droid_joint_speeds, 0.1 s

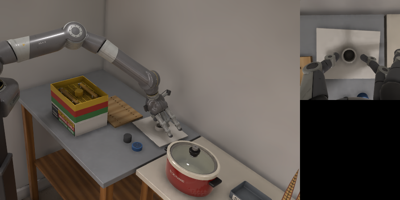R joints 50 76 -47 64 57 53 20, 305 -752 57, 16 -30 -94, -81 -59 5, 63, tips 0 -44 176, 30 125 157, 0 42 178, -30 125 157. Torso joints 897. Base. Camera -1216 -614 1085, 86 -4 -51, 1 -99 10

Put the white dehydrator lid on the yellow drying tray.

[0.06, 0.10, 0.04, -0.10, 0.02, -0.01, 0.00, 0.58, 0.000, 0.000, 0.000, 0.000, 0.000, 0.000, 0.000, 0.000, 0.000, 0.000, 0.000, 0.000, 0.000, 0.000, 0.000, 0.00]
